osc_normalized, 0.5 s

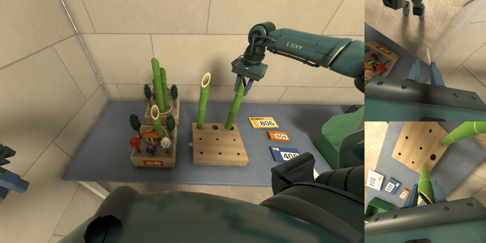R 472 -453 313, 0 0 -100, 92 39 0, 33. L 320 259 345, 0 0 -100, 1 100 0, 24. Base. Head -22 46. Camera 104 -31 637, 64 -26 -72, -38 -93 0

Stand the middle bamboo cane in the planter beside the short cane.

[0.015, 0.680, 0.109, -0.001, -0.003, -0.355, 0.46, 0.000, 0.000, 0.000, 0.000, 0.000, 0.000, 0.56, 0.000, 0.000, 0.000, 0.000, 0.000]
